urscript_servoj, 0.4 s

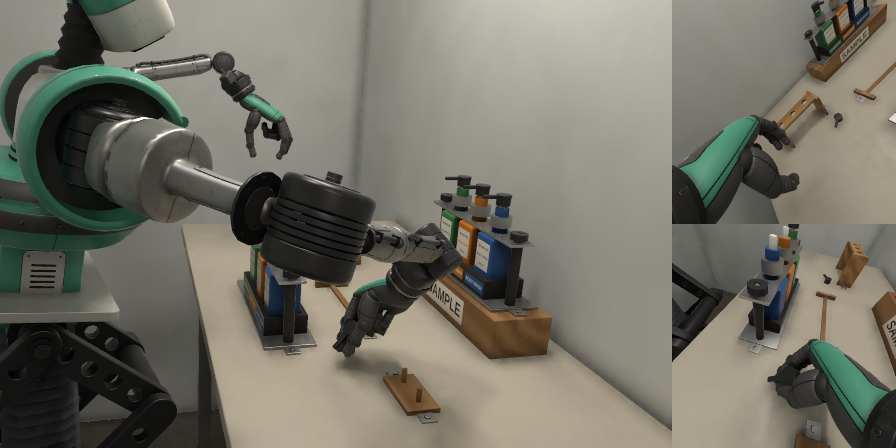R joints 86 65 -98 98 121 -66 -43, 399 -212 833, -44 0 -90, 27 95 -13, 0, tips 14 41 123, 23 50 124, 5 51 123, -10 43 56, -22 42 50. L joints 112 85 -93 101 99 -64 -9, 508 389 1031, 0 0 -100, -91 42 0, 45, tips 15 -17 124, 24 -77 125, 6 -77 126, -10 -40 66, -22 -39 59. Torso joints 234. Base. Camera -92 -1017 1293, 48 84 -27, 88 -48 6
servoj([1.5032, 1.1292, -1.7026, 1.7189, 2.1126, -1.1524, -0.7488]) # right
rq_move(255) # right
set_thumb([0.014, 0.041, 0.123]) # right
set_index([0.023, 0.050, 0.124]) # right
set_middle([0.005, 0.051, 0.123]) # right
set_ring([-0.010, 0.043, 0.056]) # right
set_little([-0.022, 0.042, 0.050]) # right
servoj([1.9611, 1.4828, -1.6259, 1.7663, 1.7288, -1.1232, -0.1558]) # left
rq_move(136) # left
set_thumb([0.015, -0.017, 0.124]) # left
set_index([0.024, -0.077, 0.125]) # left
set_middle([0.006, -0.077, 0.126]) # left
set_ring([-0.010, -0.040, 0.066]) # left
set_little([-0.022, -0.039, 0.059]) # left
set_torso([0.234])
set_base([0.000, 0.000, 0.0000])

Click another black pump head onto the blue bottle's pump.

servoj([1.4708, 1.1131, -1.7068, 1.6983, 2.1046, -1.1269, -0.7696]) # right
rq_move(254) # right
set_thumb([0.014, 0.042, 0.123]) # right
set_index([0.023, 0.049, 0.124]) # right
set_little([-0.021, 0.041, 0.051]) # right
rq_move(135) # left
set_index([0.023, -0.077, 0.125]) # left
set_little([-0.021, -0.039, 0.059]) # left
set_base([0.000, 0.000, -0.0001])
